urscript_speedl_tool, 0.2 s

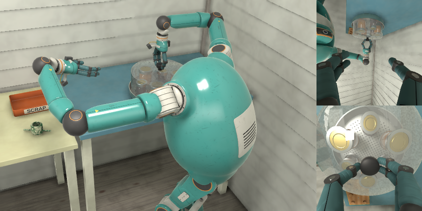R 54 880 1727, -1 100 1, -43 -1 90, 36, tips 0 -27 145, 12 26 146, -12 27 146. L -267 739 1398, 63 35 70, -74 0 67, 91, tips 0 55 146, 12 -53 147, -12 -53 147. Base. Camera 1058, 3 55 83, 100 -5 0

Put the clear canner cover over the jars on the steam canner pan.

speedl(in_tool([0.000, 0.001, -0.010, 0.00, 0.00, 0.00]), a=5) # right
rq_move(175) # right
set_thumb([0.000, -0.020, 0.001]) # right
set_index([0.000, 0.023, 0.001]) # right
set_middle([0.000, 0.023, 0.001]) # right
speedl(in_tool([0.000, 0.000, 0.000, 0.00, 0.00, 0.00]), a=5) # left
rq_move(69) # left
set_thumb([0.000, 0.000, 0.000]) # left
set_index([0.000, 0.000, 0.000]) # left
set_middle([0.000, 0.000, 0.000]) # left
set_base([0.000, 0.000, 0.00])
